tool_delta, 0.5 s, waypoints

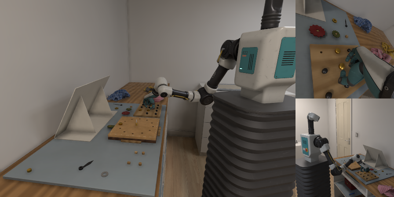R 8 396 1091, 0 100 0, -65 0 76, 18, tips 17 24 107, 17 70 108, 6 44 74, -10 40 66, -21 39 59. Base. Camera 434, 0 28 96, 100 0 0

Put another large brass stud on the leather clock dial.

R502502518500500500495t501503500i501495500m500500500r500500500l500501499 B500500500
